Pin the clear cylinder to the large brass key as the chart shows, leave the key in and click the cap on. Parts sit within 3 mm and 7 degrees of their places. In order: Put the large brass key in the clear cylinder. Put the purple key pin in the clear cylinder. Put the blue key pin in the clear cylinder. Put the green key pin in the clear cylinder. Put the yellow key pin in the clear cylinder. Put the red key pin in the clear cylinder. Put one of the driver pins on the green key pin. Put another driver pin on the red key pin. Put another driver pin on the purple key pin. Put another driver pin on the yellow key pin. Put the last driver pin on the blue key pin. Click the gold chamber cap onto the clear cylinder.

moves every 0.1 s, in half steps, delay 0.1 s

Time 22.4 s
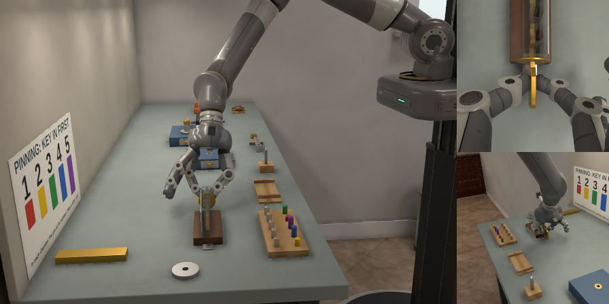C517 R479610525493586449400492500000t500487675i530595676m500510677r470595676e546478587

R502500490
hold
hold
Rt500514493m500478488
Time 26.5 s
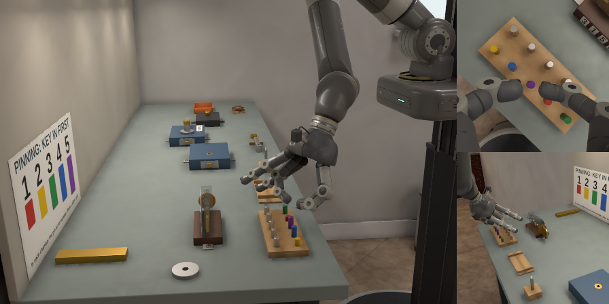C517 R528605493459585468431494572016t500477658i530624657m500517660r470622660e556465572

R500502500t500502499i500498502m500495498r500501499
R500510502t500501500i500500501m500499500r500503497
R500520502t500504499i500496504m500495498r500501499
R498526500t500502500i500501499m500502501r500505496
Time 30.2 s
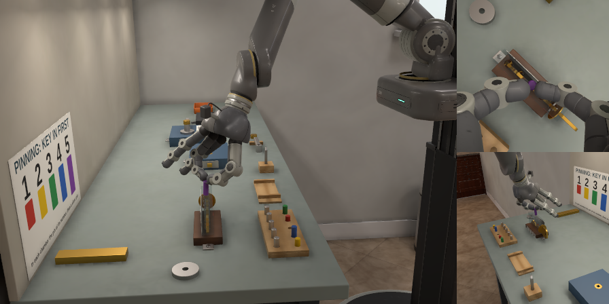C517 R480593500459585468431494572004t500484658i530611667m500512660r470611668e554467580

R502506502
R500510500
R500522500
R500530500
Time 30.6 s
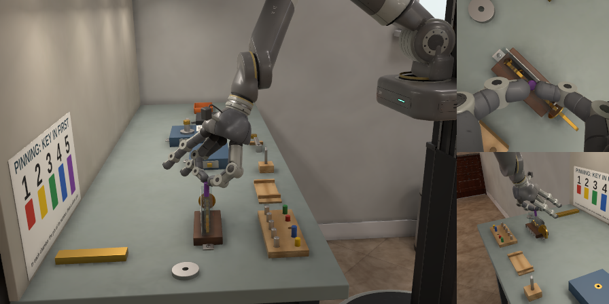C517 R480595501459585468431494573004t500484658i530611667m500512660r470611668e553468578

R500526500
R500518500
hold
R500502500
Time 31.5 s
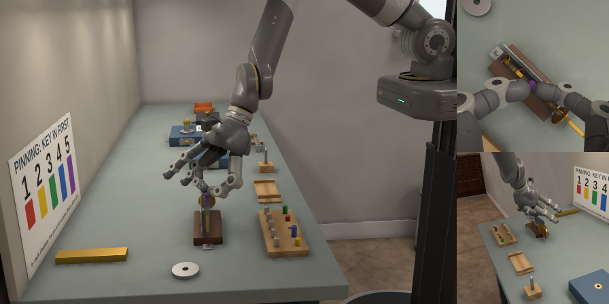C517 R480600500459585468431494572004t500485658i530611668m500512661r470611668e552469576

R524472493500498500500t500497500i500501499m500502500
R552476481500494500500t500496500i500504498m500504500r500503498
R575486472500490500500i500509495m500504500r500508494
R587496466500480500500i500509494r500511492
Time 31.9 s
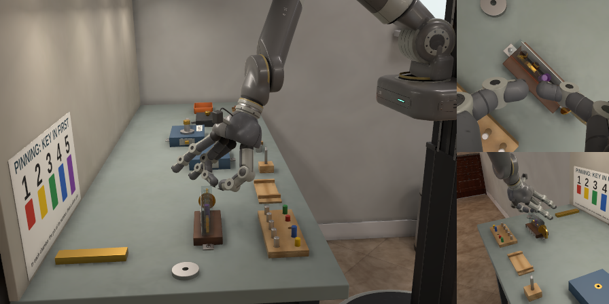C517 R491595497460585466428494569011t500482658i530615664m500516660r470614666e558462573

R591504468500472500500i500508494r500510493
R589510470500468500500i500505496r500506495
R587514470500466500500i500503497
R587522468500468498500r500502498e477522527
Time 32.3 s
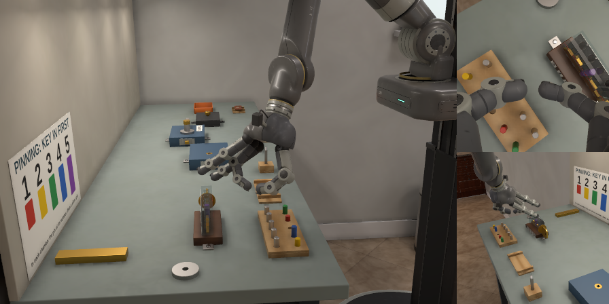C517 R511596489469585458414493551012t500481658i530623658m500517660r470622659e560461574

R585530470500472498500r500503497e467534527
R569544478498482500500i500501499e457550523
R548552481r500504496e452564519
R526550489e456564515
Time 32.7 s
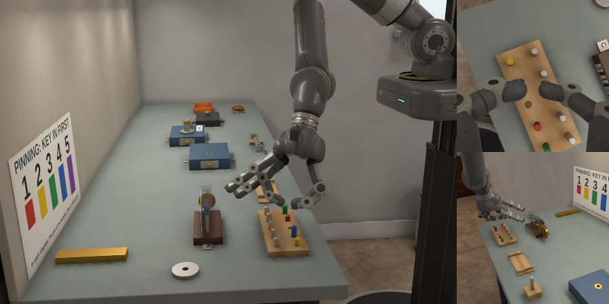C517 R526605483475585454408493538013t500481658i530624657m500517660r470622660e551471579

R510544496e466554511
R502534500e476540507
R500524502e486528506
R500512502e494514504
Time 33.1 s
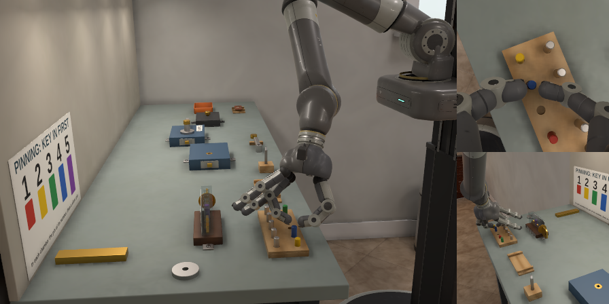C517 R528613483475585454408494538013t500481658i530624657m500517660r470622660e545481581

Re498504500
R500500500
hold
Rt500505500m500495500r500503497
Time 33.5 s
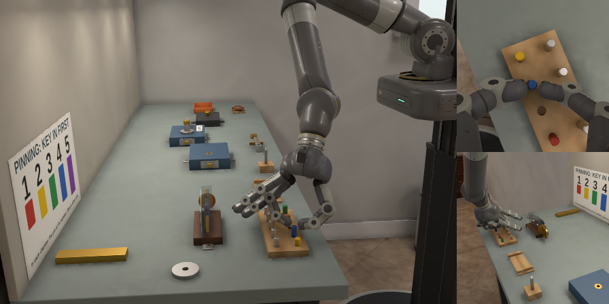C517 R528614483475585453408494538013t500481658i530624657m500517660r470622660e545481581

hold
Rt500505500m500494500
Rt500504500m500494500
Rt500500499i500499501m500497498r500503497
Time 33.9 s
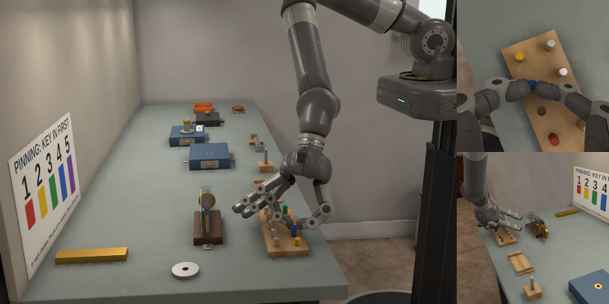C517 R528614483475585453408494538005t500485659i530624657m500513661r470621660e545481581

Rt500501498i500494505m500497497r500500499
R500498500i500493506r500498501
R500480500i500492506r500499501
R498458502i500493505m500498499r500501499
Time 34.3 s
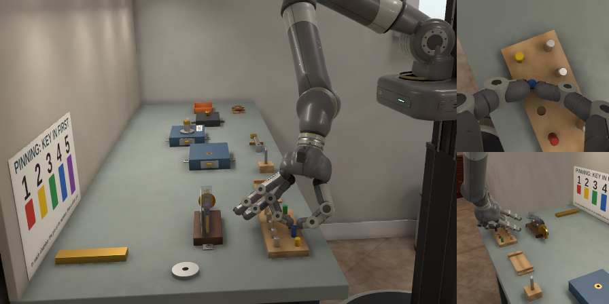C517 R528612483475585454408494538005t500484658i530618663m500512660r470615665e546479581

R486438510i500494504r500502498e544430493
R470428519e560414488
R453440529t500502499i500497502m500497499r500497502e563420480
R441458537502498498500r500495504e561434462
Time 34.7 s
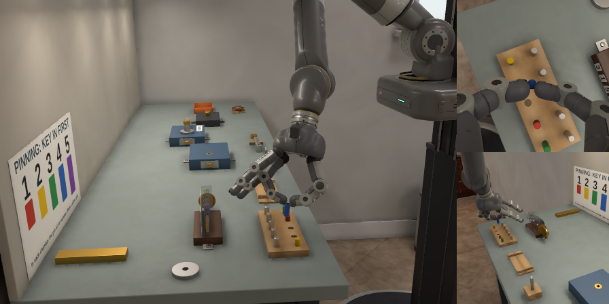C517 R521598487475585453408494538004t500484658i530612667m500512660r470616664e557463578

R433470538e559448443
R433474536498500502500e547464441
R433480544r500499500e537476449
R425482546e515494470
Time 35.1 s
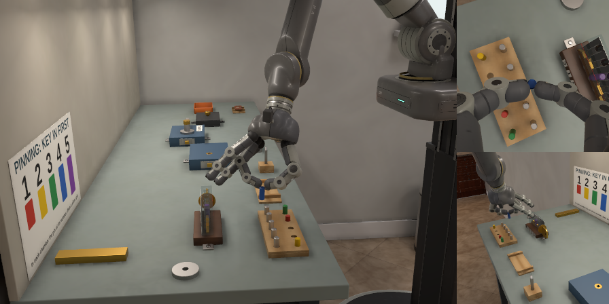C517 R507593495475585453408494538004t500484658i530611667m500512660r470612667e567454568

R421492552e496508486
R415494554r500499501e486514496
R419496552e478520501
R429500544e476522505
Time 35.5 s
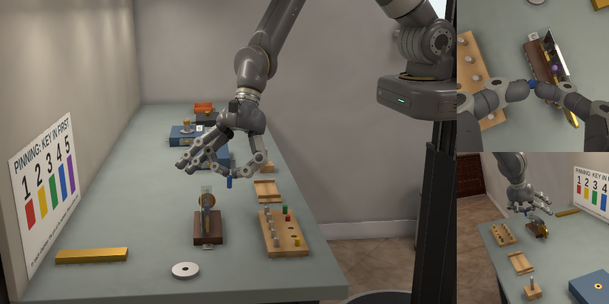C517 R489591507475585453408494538004t500484658i530611667m500512660r470611667e564457566

R441504537502502500500e478522507
R461510525e480520505
R482514514e484514506
R494512504e490510504
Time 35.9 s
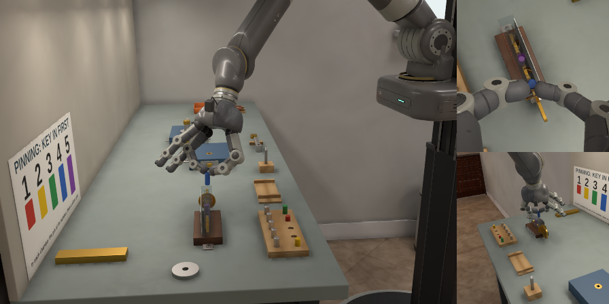C517 R480593513476585454408494538004t500484658i530611667m500512660r470611668e560462567

R498504500e498504502
hold
hold
hold
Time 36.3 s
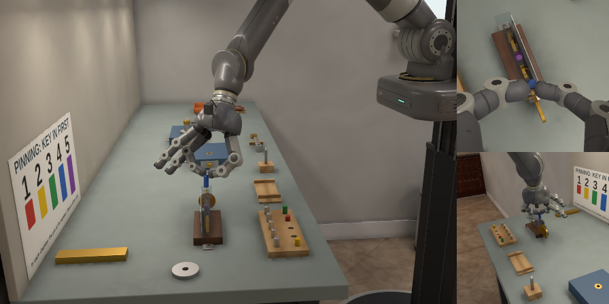C517 R480594513475585454408494538004t500484658i530611667m500512660r470611668e560462568

hold
R500500502
hold
R500504502
R500510502
R500518502
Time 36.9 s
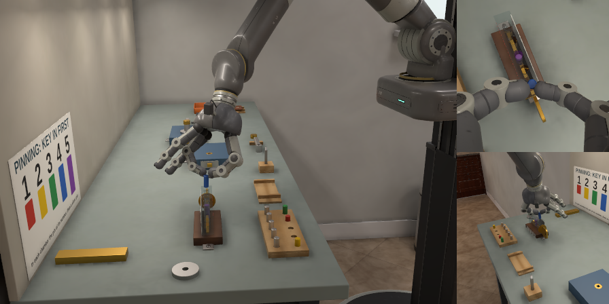C517 R480595513475585454408494538004t500484658i530611667m500512660r470611668e559463568

R500524502
R500522500
R500516500
hold
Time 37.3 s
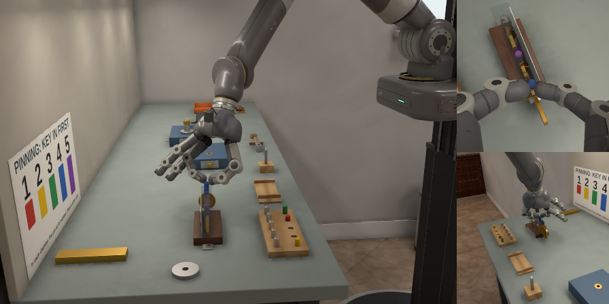C517 R480599513475585454408494538004t500484658i530611667m500512660r470611668e557466569

hold
R500500500
hold
Rm500498499
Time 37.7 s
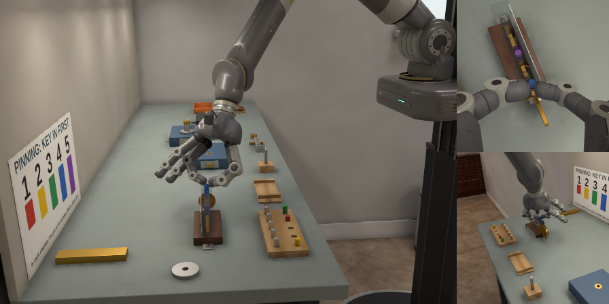C517 R480600513475585454408494538004t500484658i530611667m500512660r470611668e556466569

R500498500t500501500m500499500
R504494500t500499500m500501500
R516486500t500497500m500502500
R534480501t500496500m500504500
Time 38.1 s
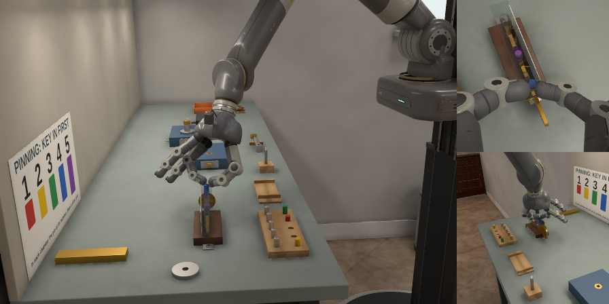C517 R481599513475585454408494538005t500484658i530611667m500512660r470611668e558464569

R564484502500506500500t500497500i500507495m500504500r500507495
R586494500500512500500i500510493r500510492
R570500500500512498500i500510492r500511492
R544504501500510498500i500507494r500508494
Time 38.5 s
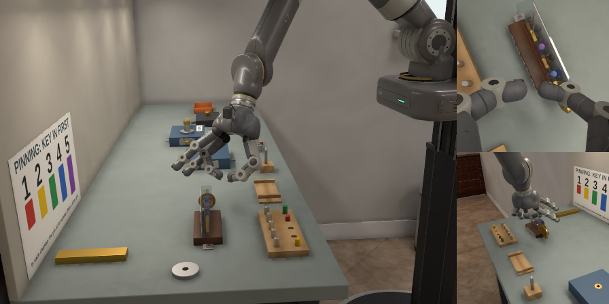C517 R495597513472585456410493544012t500481658i530618662m500516660r470618663e563457576

R532506499500508498500i500505496r500505496
R534508501500508498500r500502498
R536506501500508498500
R534504501500508498500
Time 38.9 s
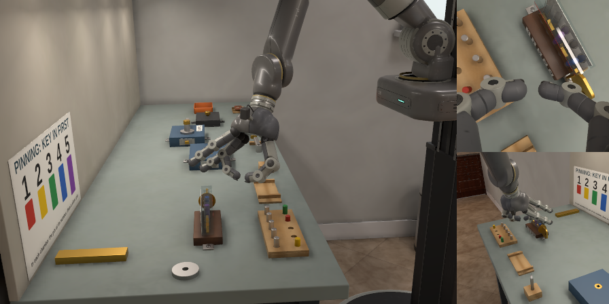C517 R503598513470586458414494550012t500481658i530625657m500517660r470623659e560459589

R544506499502512500500r500504497
R568514498502518500500
R582522500500522500500r500502498e471548555
R580536500500516500500r500501499e465556537
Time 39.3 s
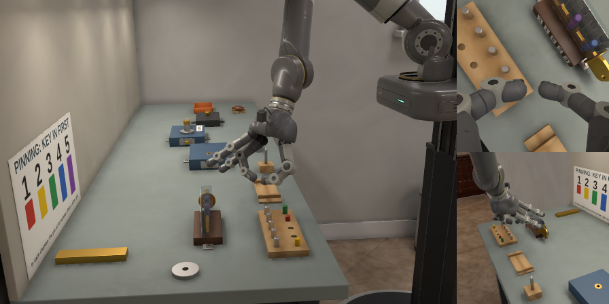C517 R515600513466586463420494560013t500481658i530625657m500517660r470624657e555467603

R562548498500508500500
R534554499
R512548500
R504536500
